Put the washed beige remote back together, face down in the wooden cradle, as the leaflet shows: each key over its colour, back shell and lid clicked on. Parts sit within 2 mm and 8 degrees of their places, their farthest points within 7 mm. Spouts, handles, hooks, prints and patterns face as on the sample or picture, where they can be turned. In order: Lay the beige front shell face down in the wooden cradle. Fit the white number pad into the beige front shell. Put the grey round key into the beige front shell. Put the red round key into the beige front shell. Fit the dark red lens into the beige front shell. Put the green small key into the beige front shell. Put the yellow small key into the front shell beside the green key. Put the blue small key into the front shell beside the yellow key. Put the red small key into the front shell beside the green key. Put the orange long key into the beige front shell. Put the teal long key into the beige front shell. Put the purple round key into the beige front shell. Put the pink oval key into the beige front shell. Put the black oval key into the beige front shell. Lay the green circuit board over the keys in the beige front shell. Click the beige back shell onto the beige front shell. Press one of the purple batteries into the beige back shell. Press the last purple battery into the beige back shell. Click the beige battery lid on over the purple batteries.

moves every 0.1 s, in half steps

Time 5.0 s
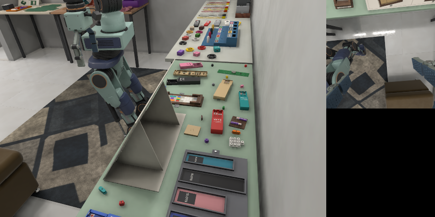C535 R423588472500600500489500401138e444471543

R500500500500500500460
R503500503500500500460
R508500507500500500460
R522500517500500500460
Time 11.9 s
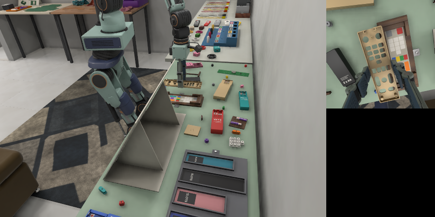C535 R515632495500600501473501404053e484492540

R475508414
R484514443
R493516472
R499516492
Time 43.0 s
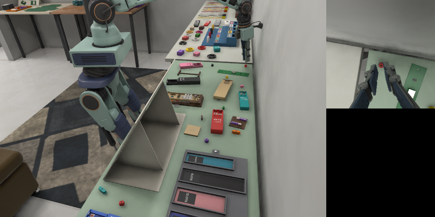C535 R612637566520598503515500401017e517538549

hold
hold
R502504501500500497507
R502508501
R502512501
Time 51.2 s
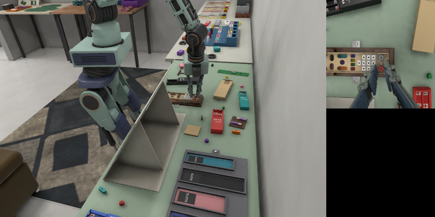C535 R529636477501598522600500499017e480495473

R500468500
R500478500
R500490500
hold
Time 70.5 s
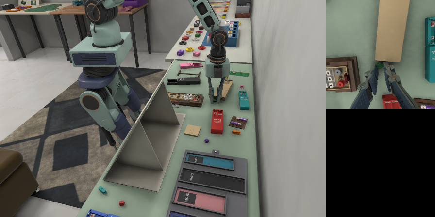C535 R552645476500600500600500492015e500505487

R500492497500502500500
R498490490500512500500
R494490479500526500500
R492494467500540500500
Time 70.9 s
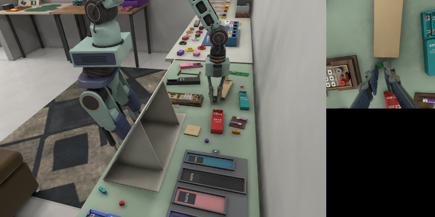C535 R551644474500600500598500482015e499504487

R491498455500552500500
R491502455500552500500
R492504464500542500500
R496508478500526500500
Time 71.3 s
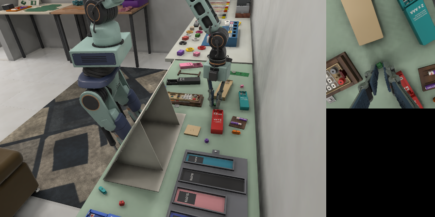C535 R550644465500600500586500448015e499505485

R499510489500512500500
R500508497500504500500
hold
R499502502
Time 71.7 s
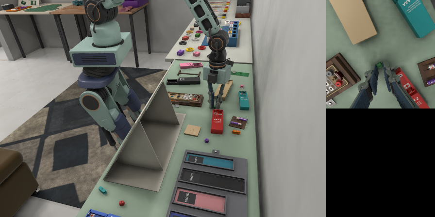C535 R549645463501600500582500443015e499506485

hold
hold
R500500500500500500505
hold
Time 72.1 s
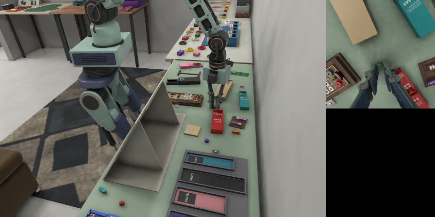C535 R549645463500600500582500443017e499506485

hold
hold
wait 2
R500494500
R500486500
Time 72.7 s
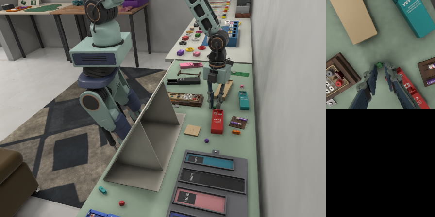C535 R549645463501600500582499443020e499506485

R500478500
R500476500497500500500
R502478501494498500500
R502482504489496504500
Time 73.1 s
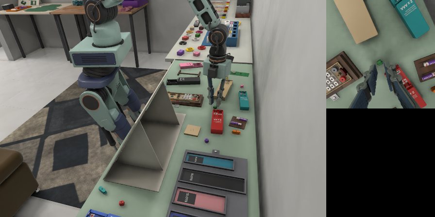C535 R549640463500600497583498444020e498502487

R502492507481494507500
R504498511474492509500e536500587
R505500512468490512500
R505500512466488515500
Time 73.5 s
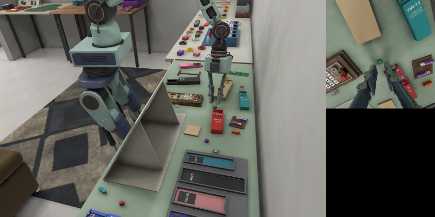C535 R550639466493597477587494451020e504502504

R505500512464488514500
R505498512464490514500
R504498514464490517500
R504500514464490517500
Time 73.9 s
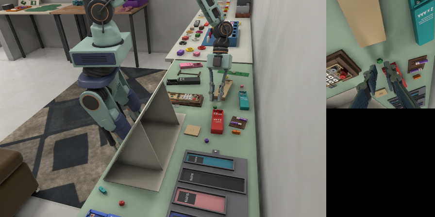C535 R551639468486586452591493460020e511509526

R505500512464490517500
R507500514464490519500
R507500514466490518500
R504502514467490519500
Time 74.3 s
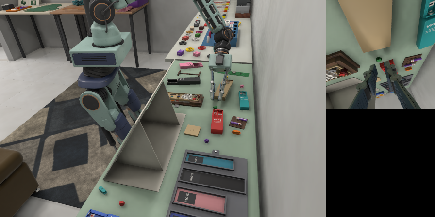C535 R552638471480568430595496469020e514522543

R501506511473494516500
R502510507478496513500
R502514504485496508500
R500514503
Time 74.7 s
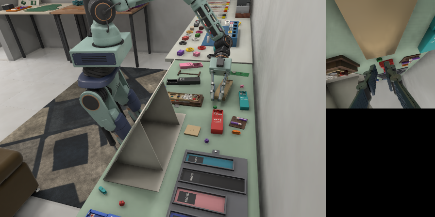C535 R553640473477556421596500472020e516534551

R500512500499500502500
R500510500
hold
hold
hold
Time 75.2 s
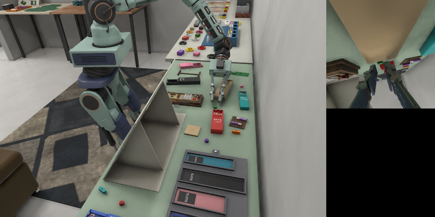C535 R553642473476556420596500472020e516537551

R500504494
R498508487
R495510485
R495510485
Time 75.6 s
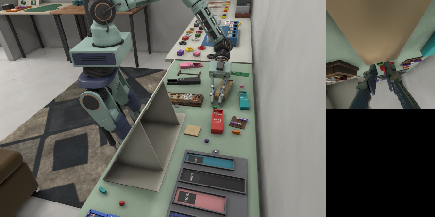C535 R552644471476556420596500472020e517538550

R496508489
R498506490
R498504493
hold
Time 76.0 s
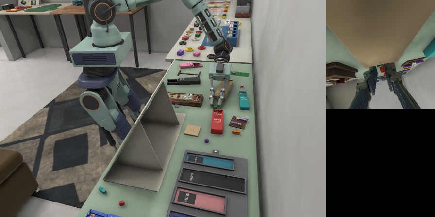C535 R552645468477556420596500472020e517539549

R498502499
hold
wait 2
R500500500500500500489
hold
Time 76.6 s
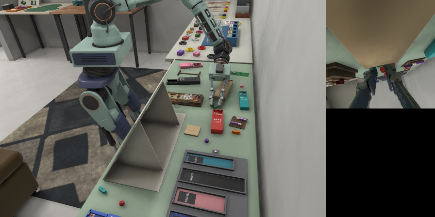C535 R551645468477556420596500472018e517539549

hold
hold
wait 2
R500500500500500500497
R500500500500500500497
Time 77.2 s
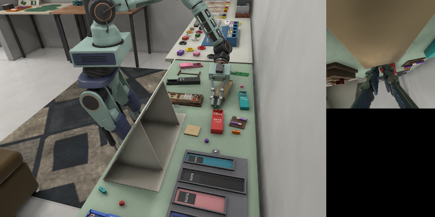C535 R551645468477556420596500472011e517539549

R500500500500500500497
R500500500500500500497
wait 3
R500492500
R500484500
R500476500
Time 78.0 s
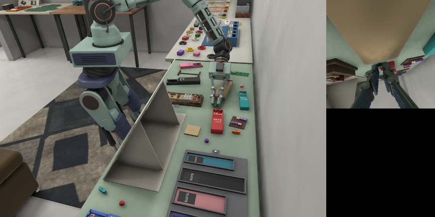C535 R551643468477556420596500472011e517537549

R500472500501500498500
R500474500505500497500
R498482499511500496500
R497492497521500494500
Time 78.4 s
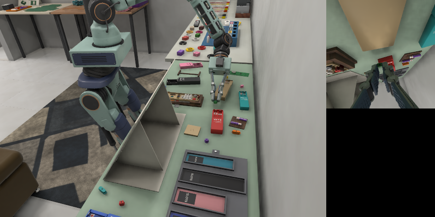C535 R551638468478561424596500472011e516530548

R497498497531500492500
R497500497535500491500
R497502497538500490500
R497502497538500490500
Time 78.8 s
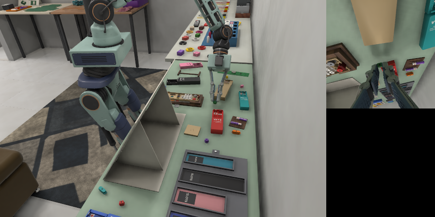C535 R551639468483578440596500472011e513515535

R497502497536500489500
R498500496536500489500
R497500497538500490500
R497500497539500489500
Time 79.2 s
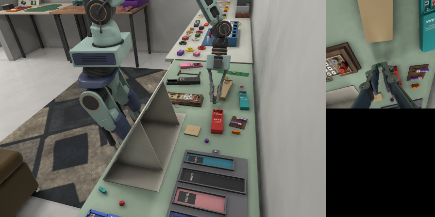C535 R550639467490594467596500472011e508505516

R497500497539500489500
R497500497538500490500
R497500497538500490500
R495502496539500489500
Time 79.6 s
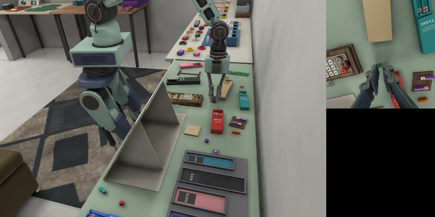C535 R549639467498600494596500473011e499501493

R495502496539500489500
R495500496539500489500
R497500497539500489500
R496502499538500490500
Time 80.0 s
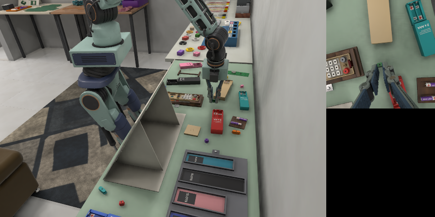C535 R549639466506597523596500473011e489505471

R496504499533500492500
R498506499525500493500
R498508499517500493500
R500510500508500497500
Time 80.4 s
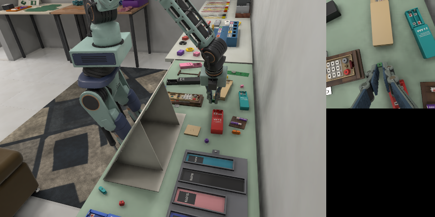C535 R548640466511592538596500473011e482513459

R500512500
R500510500
R499508502
hold
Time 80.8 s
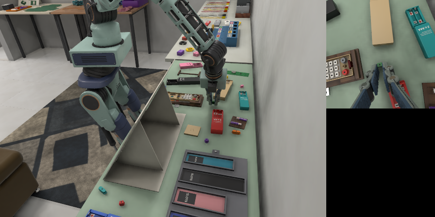C535 R548642466511591539596500473011e482515458

R500502500
hold
hold
R500504500503500500500
R500510500506500500500
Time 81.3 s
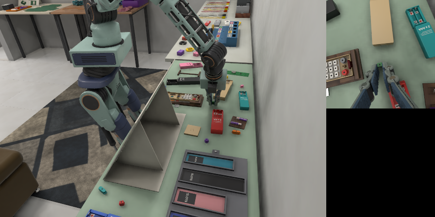C535 R548643466511591540596500473011e482516457

R500512497507500498500
R500508497507500498500
R500506500
R500504500
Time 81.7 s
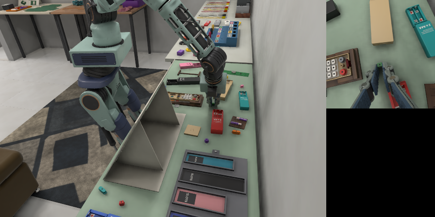C535 R548645466512589544596500473011e481519455

hold
hold
hold
R500500500500500500508
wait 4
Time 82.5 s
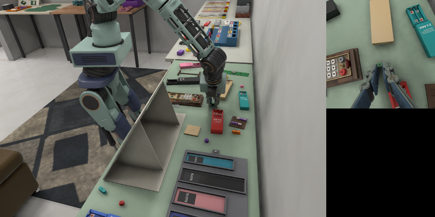C535 R548645466512589544596500473011e481519455

hold
hold
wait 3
R500492500
R500482500
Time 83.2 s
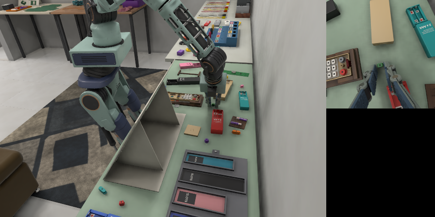C535 R548644466512589544596500473019e481519455

R500474500e499480510
R500468500499504502500
R502472501499514507500
R502480501497526513500
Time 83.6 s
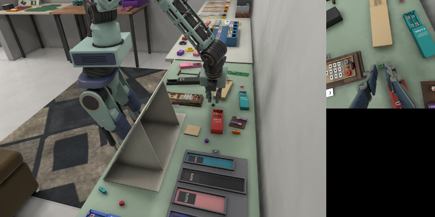C535 R548638466512590542595502468019e481513458

R502490504492544522500
R502496507488560529500
R503500508485570532500
R503502505484574531500
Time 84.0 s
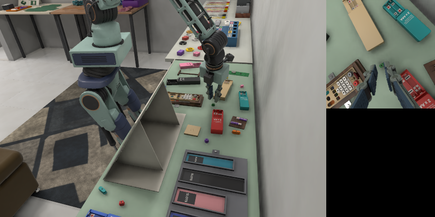C535 R548637467509595530572515432019e487506469

R503500505483580528500
R502500507482582524500
R503500505482580521500
R505500507480578517500
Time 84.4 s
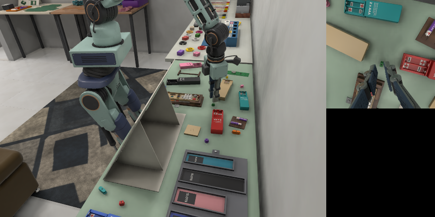C535 R549637468504599513517512402019e496501487

R502500507481570513500
R502500504485556508500
R502500501490536505500
R502502501495518503500
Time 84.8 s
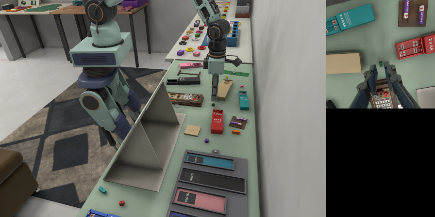C535 R550637469500600501475501403019e502500500

R500500500497506500500
R500500500
R499500502500500500500
hold
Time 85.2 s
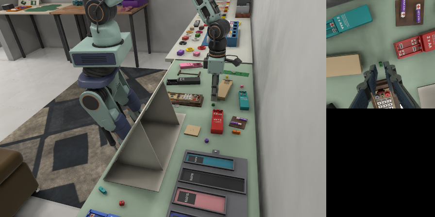C535 R550637469500600500472500404019e502500502

hold
hold
R500512500
R500522500
R500528500
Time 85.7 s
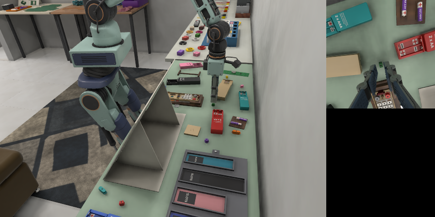C535 R549639469500600500472500404019e503502501

R501526498
R501520498
R500514500
hold
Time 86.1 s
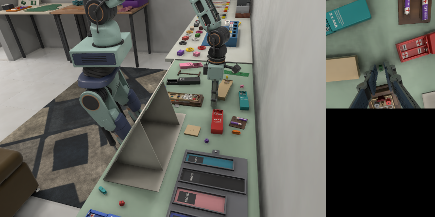C535 R550644469500600500472500404019e505505500

hold
hold
R500500500500500500488
hold
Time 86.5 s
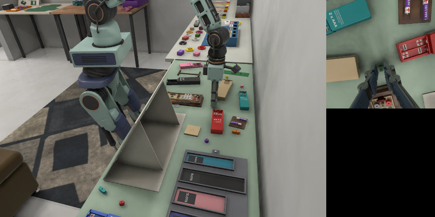C535 R550644469500600500472500404016e505505500

hold
hold
hold
R500500500500500500497
hold
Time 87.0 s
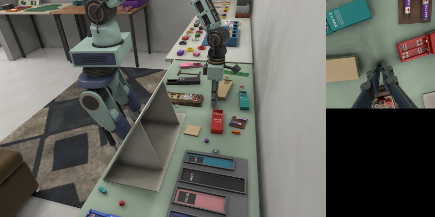C535 R550644469500600500472500404008e505505500

hold
R498488499
R498474499
R500458500
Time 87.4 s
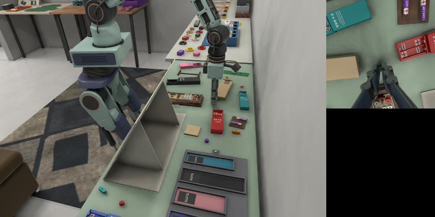C535 R549641469500600500472500404008e504503501

R499452502
R488454505
R470464511
R443478522
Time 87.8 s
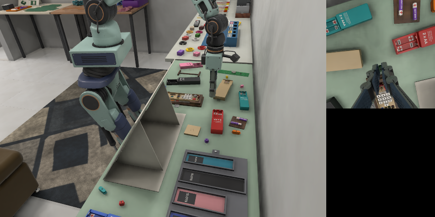C535 R546632470500600500472500404008e499495503

R420492531
R405498536
R396500539
R398504538
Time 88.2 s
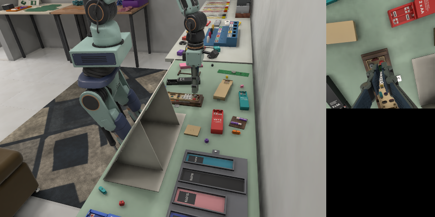C535 R526631478500600500472500404008e489485505

R411506531
R436512524
R460516515
R483520507
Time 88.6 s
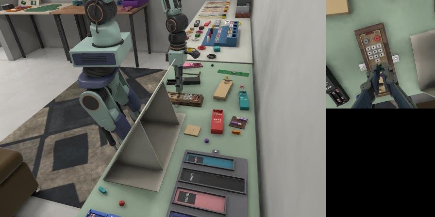C535 R512633483500600500472500404008e484482504

R493522502
R499518502
R501510498
R501506498
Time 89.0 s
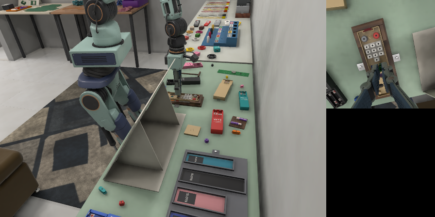C535 R511637484500600500472500404008e487484502

hold
R500500500
hold
R500500500
R500506500
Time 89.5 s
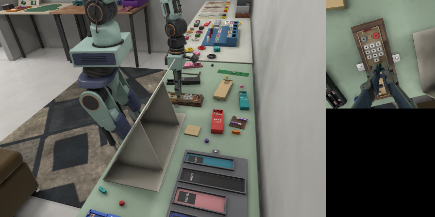C535 R511637484500600500472500404008e487484502

R500510500
R500510500501500498500
R500508500
R499506502
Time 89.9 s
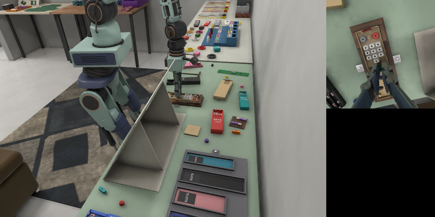C535 R511639484500600500472501404008e488486500

R500504500
R500504500
R500504500
hold
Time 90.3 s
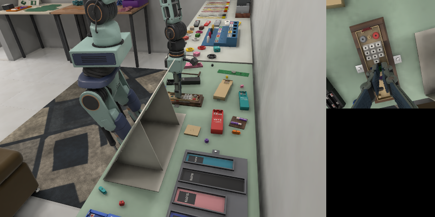C535 R511640484500600500472500404008e489486500

hold
hold
R500500500500500500504
hold
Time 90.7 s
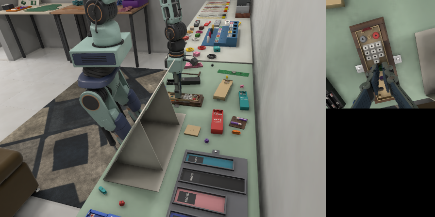C535 R511640484500600500472500404012e489486500

hold
hold
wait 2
R500500500500500500497
hold
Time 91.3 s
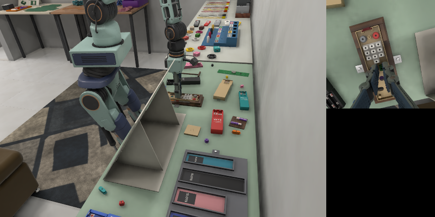C535 R511640484500600500472500404010e489486500

R498500499
hold
hold
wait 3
R500500500500500500506
